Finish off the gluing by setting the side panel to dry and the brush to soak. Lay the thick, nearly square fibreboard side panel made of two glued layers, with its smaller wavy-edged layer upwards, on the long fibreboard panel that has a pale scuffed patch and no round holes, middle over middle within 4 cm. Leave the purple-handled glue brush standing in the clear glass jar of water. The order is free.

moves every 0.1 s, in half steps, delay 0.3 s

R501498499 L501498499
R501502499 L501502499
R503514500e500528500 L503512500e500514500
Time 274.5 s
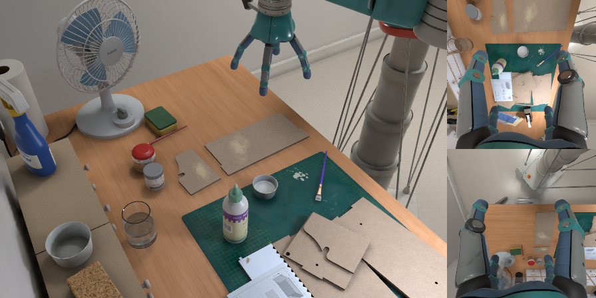C543 R550615550500600501476501403126t500427623i572500623m500572623r428500623e567567619 L527617436500600501524499597126t500573623i573500623m500427623r427500623e583564391

R501528501e499550499 L501528501e500528500
R500540500e499560499 L500542500e500538500
R500548500e499560499 L500548500e500540500
R501546499e499558499 L501546499e500540500
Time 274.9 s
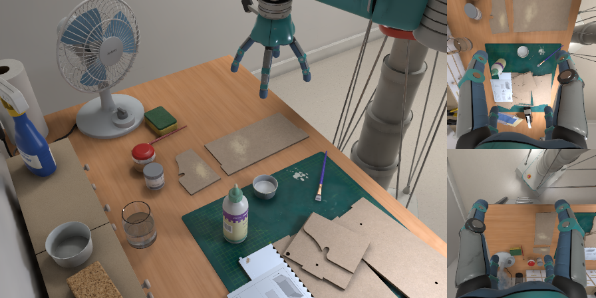C543 R550619550500600501476501403126t500427623i572500623m500572623r428500623e567573619 L527621436500600501524499597126t500573623i573500623m500427623r427500623e583567391

R503538500e499552499 L503538500e500538500
R503536500e500546500 L503534500e500536500
R503530500e499538499 L501530499e500530500
R501528499e499538499 L500530500e500528500
